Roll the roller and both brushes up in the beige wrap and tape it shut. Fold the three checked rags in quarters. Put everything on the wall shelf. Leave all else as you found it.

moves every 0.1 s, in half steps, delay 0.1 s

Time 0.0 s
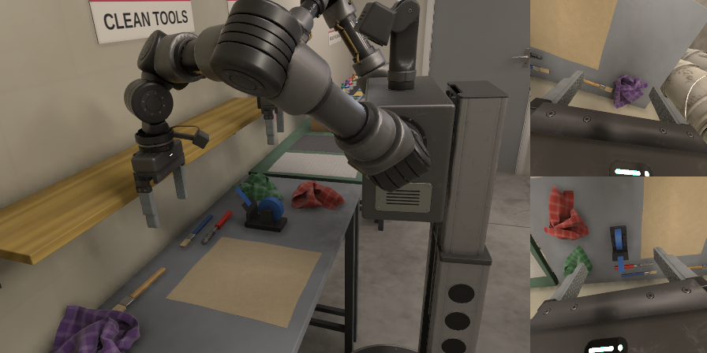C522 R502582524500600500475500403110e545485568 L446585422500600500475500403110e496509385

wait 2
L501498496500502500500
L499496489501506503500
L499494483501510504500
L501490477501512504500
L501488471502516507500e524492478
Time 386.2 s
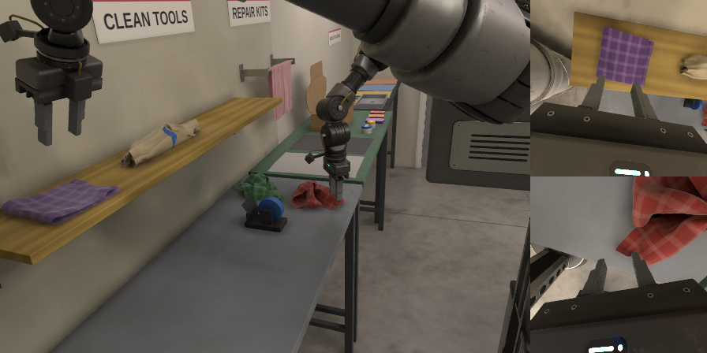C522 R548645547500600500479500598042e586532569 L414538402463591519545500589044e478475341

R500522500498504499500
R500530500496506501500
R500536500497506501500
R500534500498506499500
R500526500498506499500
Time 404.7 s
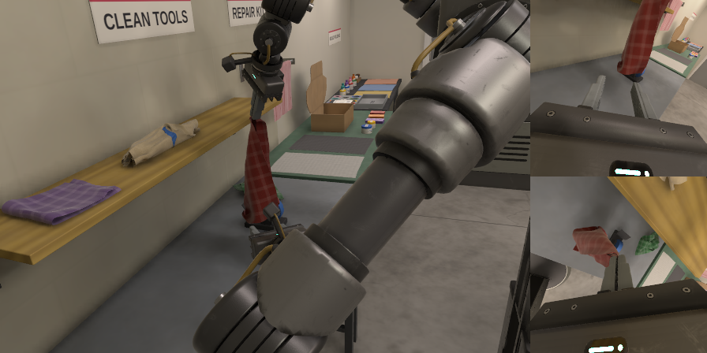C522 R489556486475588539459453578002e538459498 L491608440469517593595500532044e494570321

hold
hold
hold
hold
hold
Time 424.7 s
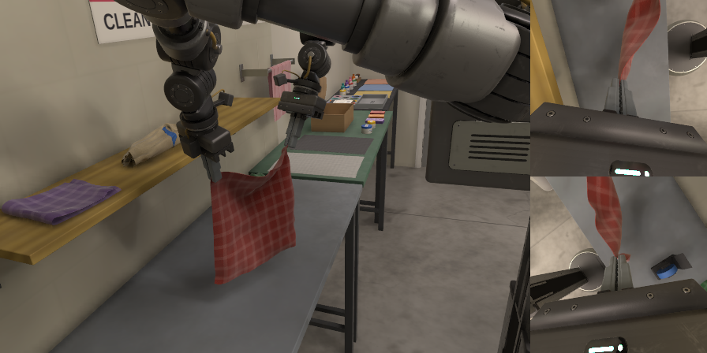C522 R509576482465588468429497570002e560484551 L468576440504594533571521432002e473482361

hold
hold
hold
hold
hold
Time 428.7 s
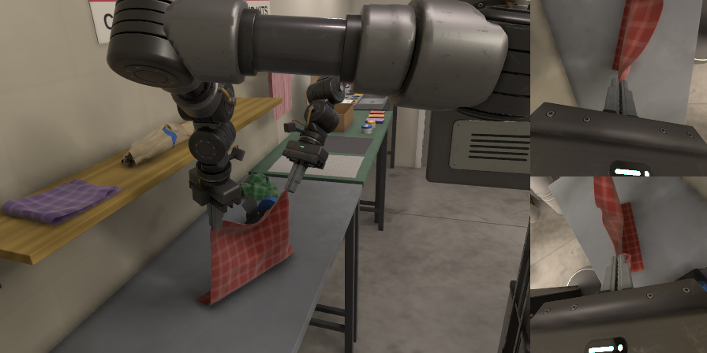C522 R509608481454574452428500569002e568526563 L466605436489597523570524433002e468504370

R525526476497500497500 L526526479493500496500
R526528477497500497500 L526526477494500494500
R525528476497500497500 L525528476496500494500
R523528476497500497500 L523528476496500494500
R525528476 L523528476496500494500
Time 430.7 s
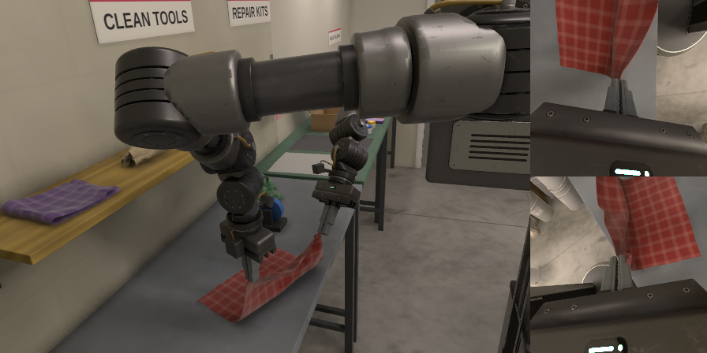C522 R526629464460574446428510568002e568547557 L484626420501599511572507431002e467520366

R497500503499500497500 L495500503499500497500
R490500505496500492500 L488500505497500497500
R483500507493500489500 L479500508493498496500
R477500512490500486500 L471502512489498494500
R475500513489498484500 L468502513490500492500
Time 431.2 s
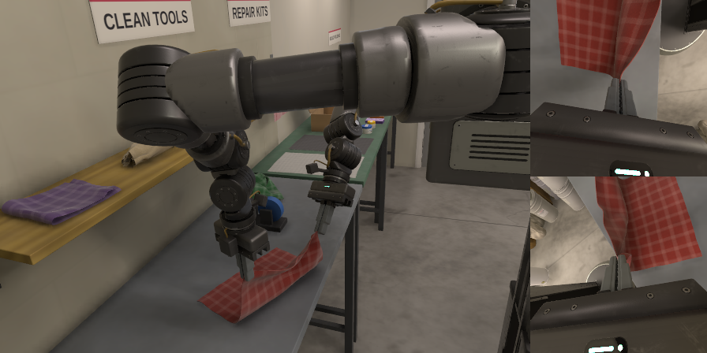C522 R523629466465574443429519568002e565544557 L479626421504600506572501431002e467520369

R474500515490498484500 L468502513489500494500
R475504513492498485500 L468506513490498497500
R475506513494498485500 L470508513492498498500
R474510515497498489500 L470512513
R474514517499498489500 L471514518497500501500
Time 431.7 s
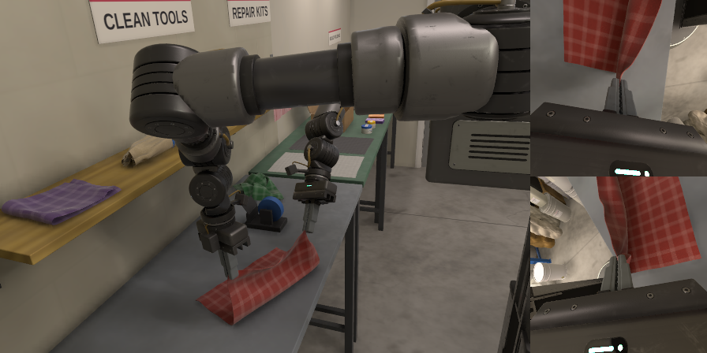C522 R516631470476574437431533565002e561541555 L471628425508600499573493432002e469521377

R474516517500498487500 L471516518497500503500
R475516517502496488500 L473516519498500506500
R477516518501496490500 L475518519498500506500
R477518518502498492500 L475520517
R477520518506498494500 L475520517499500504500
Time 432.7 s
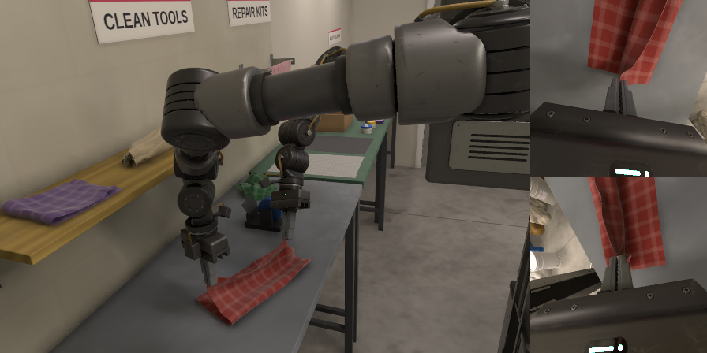C522 R504641479487584447431531566002e549540546 L457640435501600497573497432002e474531392

R482526517518498504500 L482528517502500507500
R482526515519498506500e487512483 L485530514504500506500e510536508
R485528514519498506500e489514484 L485530514506500506500e508538501
R487528513519498506500e485514480 L486532512506500508500
R487528513519498506500 L485532514506500508500
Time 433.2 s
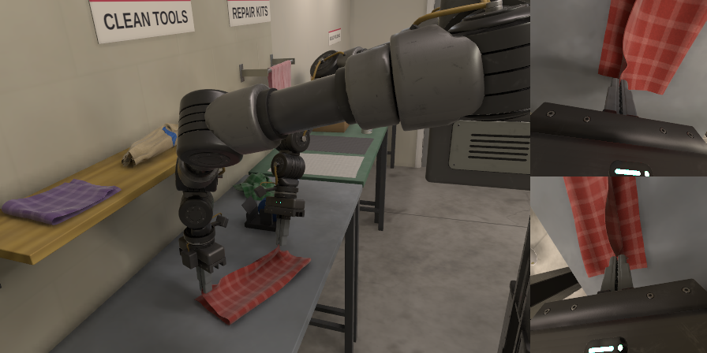C522 R499649483484591461429516568002e545543541 L453648439495600501573504432002e477540395

R487528513519498506500e491516482 L485530514506500508500
R488520511515500505500e494518485 L491524510504500506500
R491514508511500504500e499514491 L494516506505500504500
Re501508496 L497508503
hold
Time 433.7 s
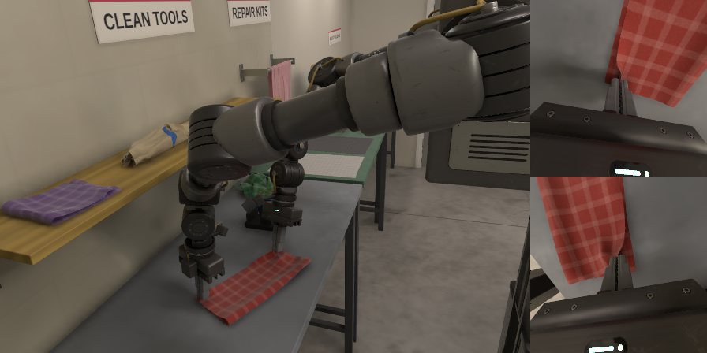C522 R497654485480594472427506569002e543546537 L450654441490599505573510432002e479544396

hold
hold
L497500503
R500500500 L494500506
L494500506
L494500504
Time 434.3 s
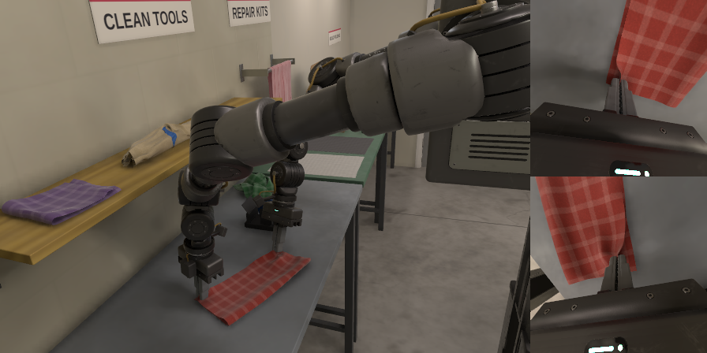C522 R497654485480594472428505569002e543546537 L450654442490599505573510432002e480545398

L497500503
hold
hold
hold
R497498501500500500520 L497498501500500500520
R496498505 L497498503
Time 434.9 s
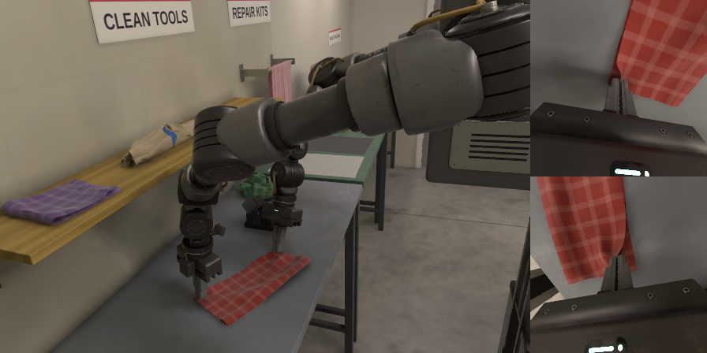C522 R497654485480594472428506569002e543546537 L449654443490599505573510432002e480545398

R494498504 L496498505
R497498503 L496498505
R497496503
L499498502
R497498501 L497498501
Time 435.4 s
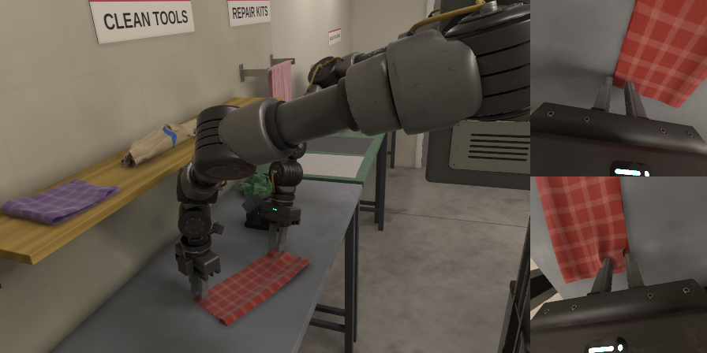C522 R495653487480594472428505569022e543546538 L448654444490599505573510432022e481545400

R497496501500500500504 L497496501500500500503
R497488503500502500500 L500488500502498501500
R497478503501506498509 L503476499502494501507
R497466501499516496500 L511464497506486500500
R497458501500524494500 L523456495511476499500
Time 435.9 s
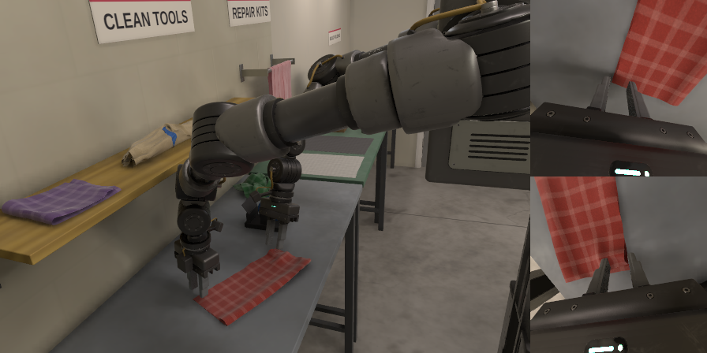C522 R495650487480594473430506571031e543543539 L448650444490599506575511435029e478541396

R500464500501530492500 L533460494513472498500
R503476497501534492503 L542470495513470498504
R505484497501536490500 L542476495511468497500
R504484499501536490500 L544476495513468498500
R506484500501536492500 L546480496513468498500
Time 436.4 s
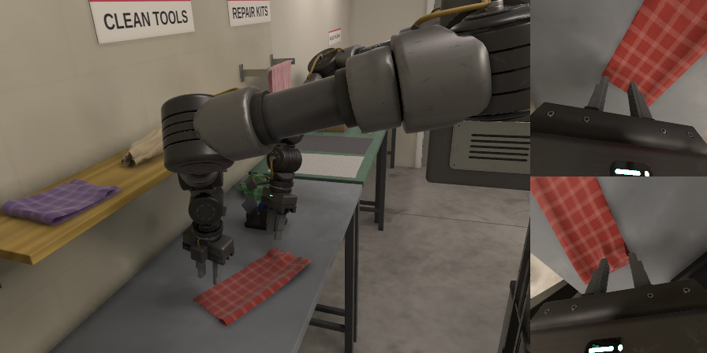C522 R495642487480596479455510589034e543540540 L458641443488598514590517460033e472537382

R504486499501536492503 L547482498513468498504
R504490499501534492500 L548484501513470500500
R503494499501534492500 L551488506513468500500
R502498501499534489500 L556494510513468498500
R499500502499534489500 L558500515513468498500
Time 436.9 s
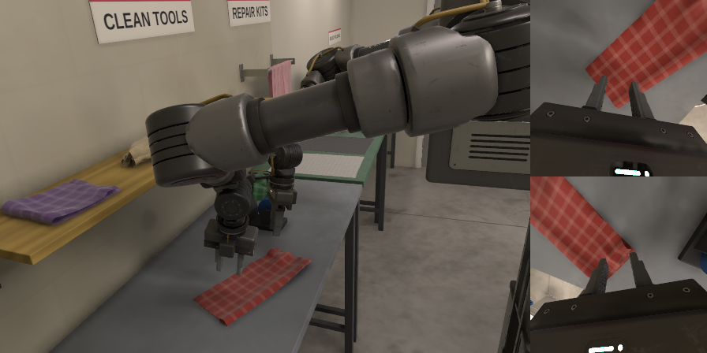C522 R496639487482597486488512599037e542540538 L471636443483596522598520491037e471540375

R499502502501536492500 L560500517513468498500
R501504503501536492500 L562500516513468498500
R501504503501534492500e488502486 L560500517513466498500
R501504503501534492500 L561502518513466500500
R499504502501534490500 L560504524513468500500
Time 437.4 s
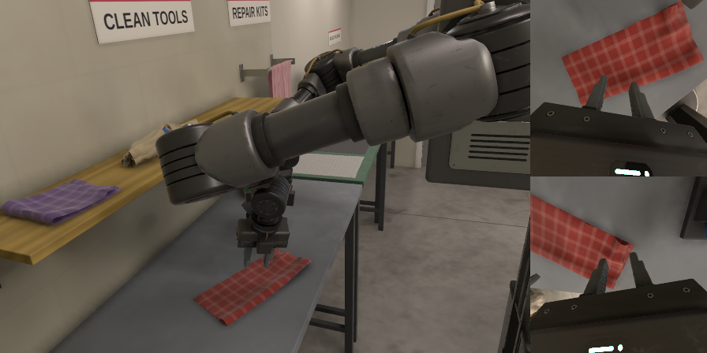C522 R496640488486599491522512597037e539541535 L487636448476593528596517524037e475548380

R501506503501534490500 L556506527513468498500
R501506503501530492500 L555510533513468498500
R501508504500528494500 L553512536513468500500
R501510504500528494500 L553512538513470500500
R501512504500526494500 L550514540513470500500
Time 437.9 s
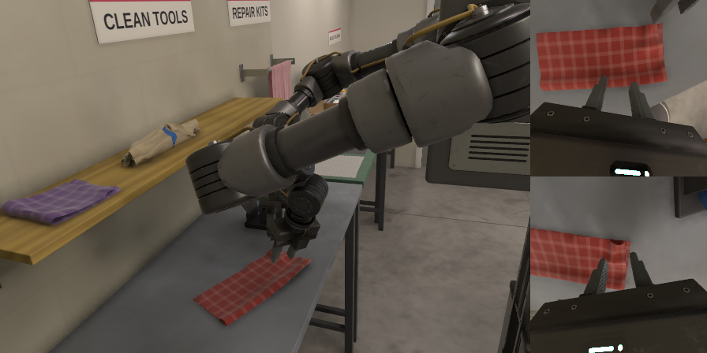C522 R496642489492600494550509586037e538544532 L502639456468590531584512553037e484558393

R501512503502524494500 L548516541511472499500
R501514503502522494500 L545520542509474499500
R501520503501516496500 L536526543508478501500
R501526503499510497500 L528532543506484502500
R501522504501506498500 L520528536504490501500
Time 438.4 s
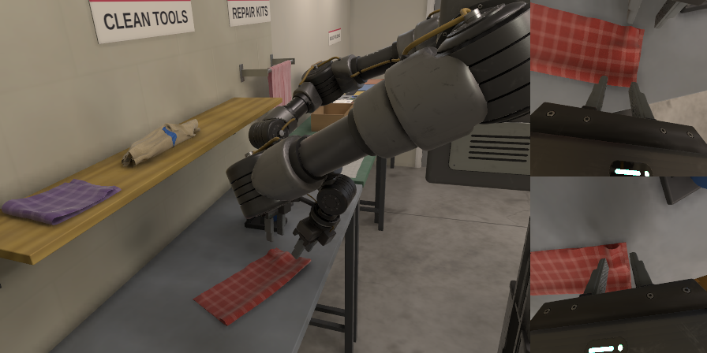C522 R496646489496600496566506575037e538548529 L514645468461587530569506572037e497567406

R499514502501504498500 L513518523504494499500
R500506500500502500500 L505508510
R501502498
hold
hold
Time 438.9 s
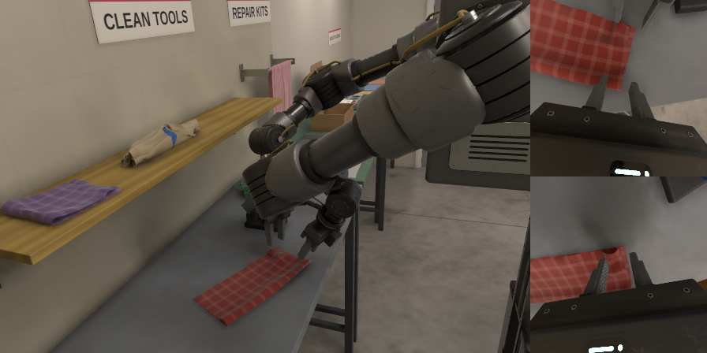C522 R496649490496600496568505573037e538549528 L516648472460586531567504574037e500569408

R500504500 L497502501
R499508497 L496508501
R497514495503500499500 L494514500498500499500
R496518492 L491518501
R498520493501500498500 L493520502
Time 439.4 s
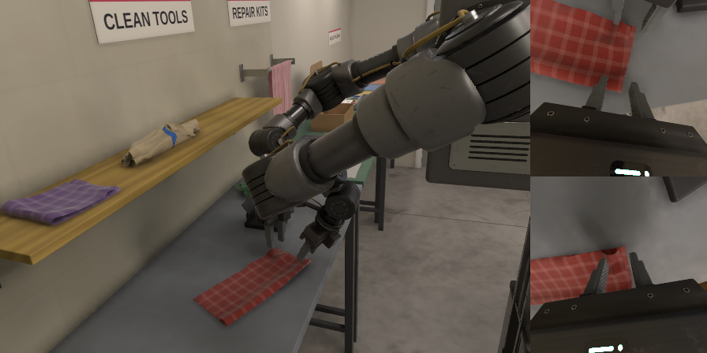C522 R496651489497600497568504573037e537551526 L515650472460587530567505574037e500569408

R499520497 L496520501
R499516497 L500516500
R499512497 L502510501
L500504500
hold
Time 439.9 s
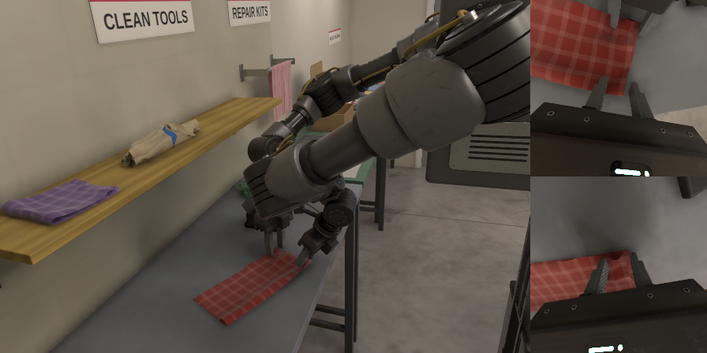C522 R496656488498600497568504573037e537554523 L514654473460587530567505574037e500569408

R500500500502500501497
hold
hold
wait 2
L500502500
R500502500
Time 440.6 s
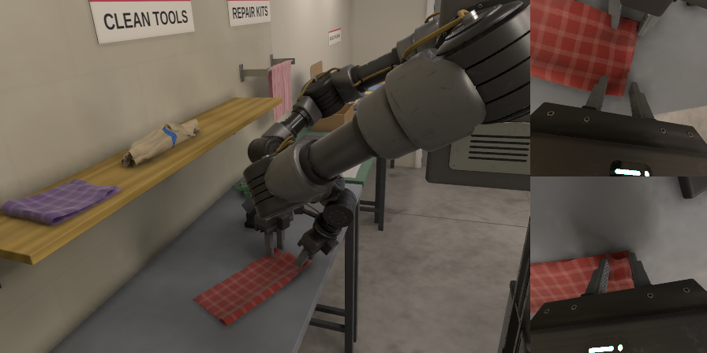C522 R496656488498600498568503573034e537554523 L514654473460587530567505574037e500569408

R500504500 L500504500
R501506498 L499504502
R501506498 L499504502
R500506500 L499502502
R500506500500500500497 L497502501500500500497
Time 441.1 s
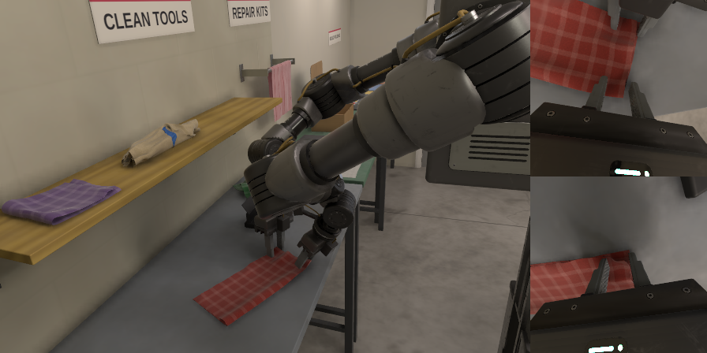C522 R496657488498600498568503573034e537554523 L514656473460587530567505574037e500569408

R499506497 L496504499
R499506497498500499494 L494504498500500500494
R497506497 L494502498
R497506497500500500496 L494504498500500500496
L495504496
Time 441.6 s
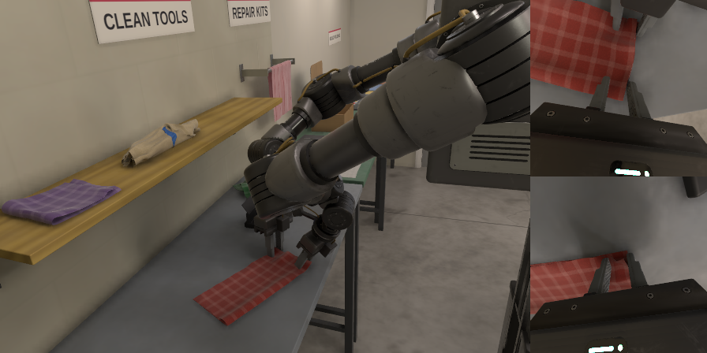C522 R495657488498600497568504573024e536555522 L513656473460587530567505574026e500569408

R497506497500500500497 L495504496500500500496
R497506495 L493504496
R497506495500500500496 L494504498500500500495
R496506494 L493504496
R497506497500500500496 L495506496501500498496
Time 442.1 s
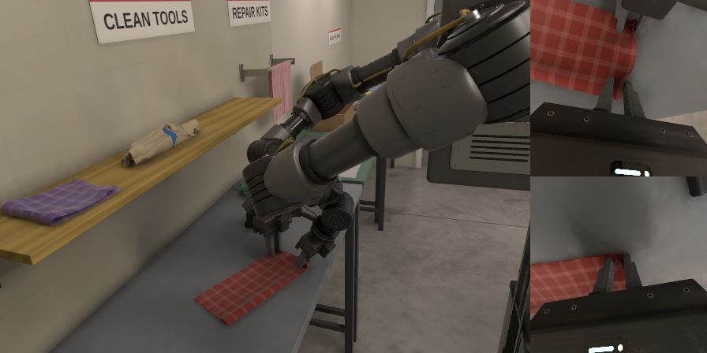C522 R495657487497600498568503573018e536555521 L512656472460586530567505574017e499569407

R497506497 L495506496
R495506496500500500493 L496504494498500499493
R494506494500500500493 L492506493498500499493
R496506494501500498495 L494506494500500500495
R494506494 L492506491500500500495
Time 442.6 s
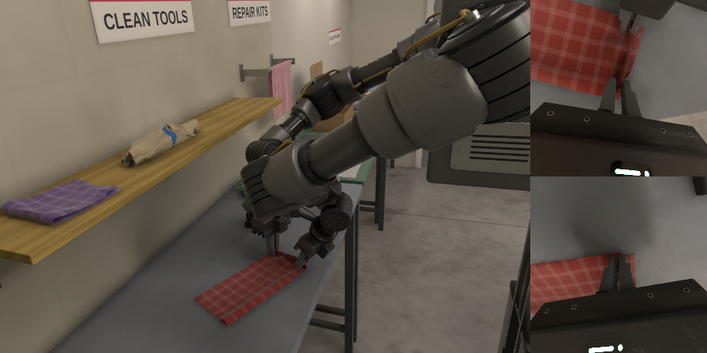C522 R494657486497600498568503573002e535555519 L511656471460586530567505574010e498568406

R496506494 L492506493498500499495
R497506497
hold
hold
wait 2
R498500499497500501510
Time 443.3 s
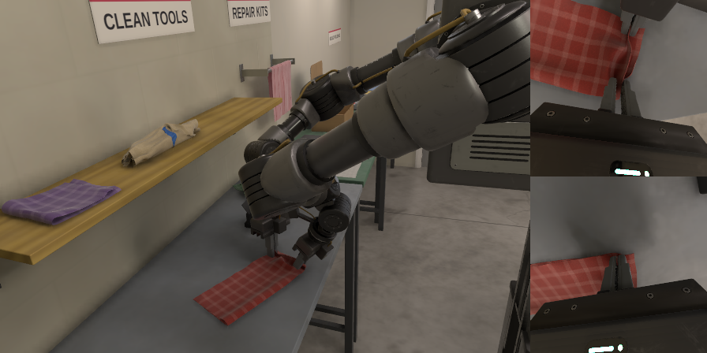C522 R493657486498600498568503573002e535555519 L510656470460586530567505574010e497568406

R498498499497500503509
R499498502497500503500
R501496503497502503508 L499506497500500500500
R504496506
R505498504497500501518
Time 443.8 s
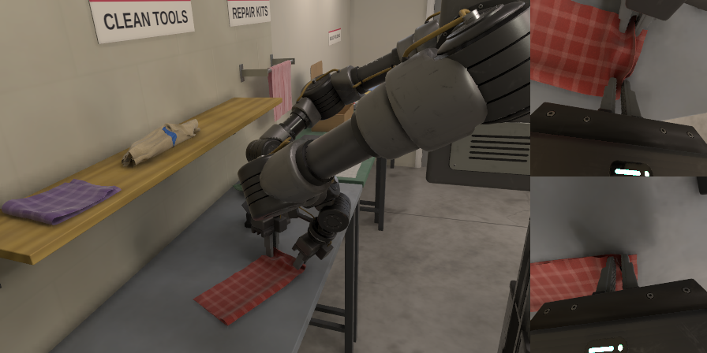C522 R493656486495600495569506572011e537554522 L510656470460586530567505574010e497568405

R504498506
R506500506500500500509
R506500508499500502500
R506502506499500502505
R504504506
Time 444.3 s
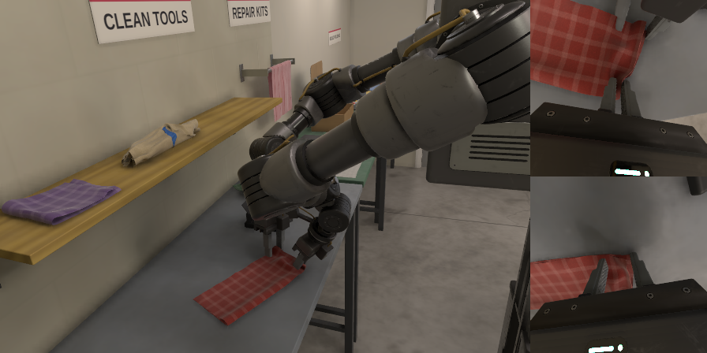C522 R495656488494600494568508572043e539554526 L510656470460586531567505574010e497568405

hold
R499504502498500499500
R500502500
hold
hold
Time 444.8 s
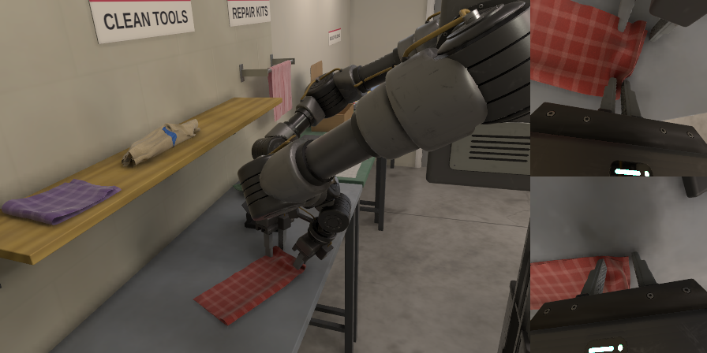C522 R496656488494600494568509572043e539555526 L510656470460586531567505574010e497568405

R501498496
R502498494503500499500
R499498496
R499500497
hold
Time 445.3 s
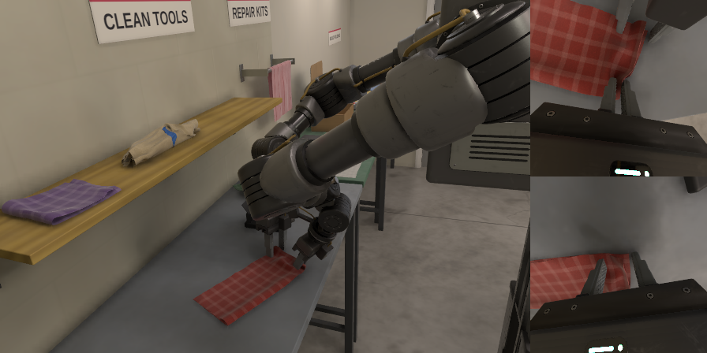C522 R496656487495600495568507572043e538555525 L510656470460586531567505574010e497568405

L499506497
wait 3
R500504500
R500506500
R500508500
R498508499
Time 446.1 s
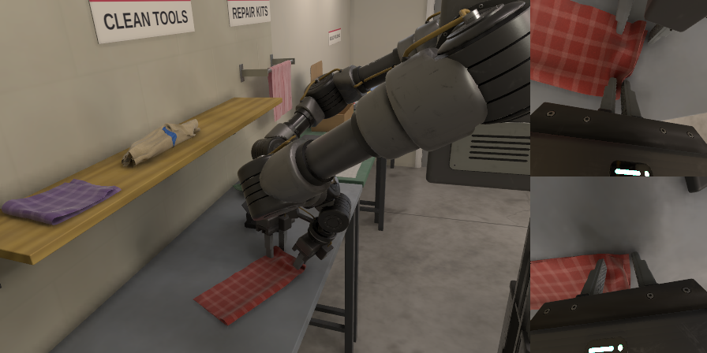C522 R496657487495600495569507572043e539555525 L510656470460586531567505574010e497568405

R498508499
R498508499499498502496
R497508497
R495508496497500501492
R492506493
